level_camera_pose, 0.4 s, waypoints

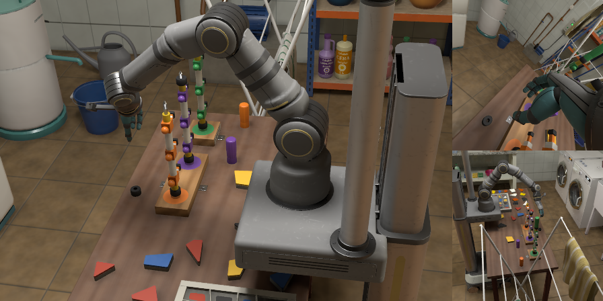R -278 874 1323, -8 100 1, 17 0 98, 42, tips 13 12 104, 21 67 105, 5 67 106. Base. Camera 1069, -3 58 81, 100 4 0
R431719581492600501517500598042t500500500i500500500m500500500 B500500500

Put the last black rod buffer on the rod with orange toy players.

R429747576495600503562501579042t500499501i499501500
